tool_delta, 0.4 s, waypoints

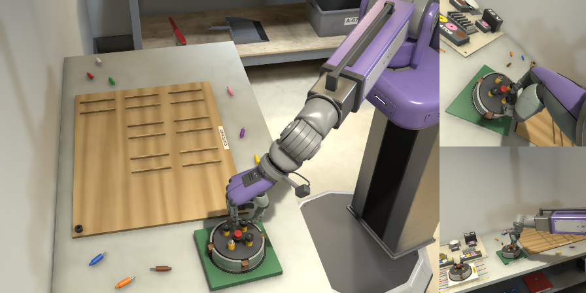R 55 894 757, 1 100 1, -98 1 -18, 9, tips 15 27 122, 15 68 123, 7 33 81, -8 30 75, -18 31 66. Base. Camera 1847, 0 67 74, 100 0 0

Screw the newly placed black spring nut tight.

R498500500499500394501t500500500i500500500m500502505r499501503l500501504 B500500500
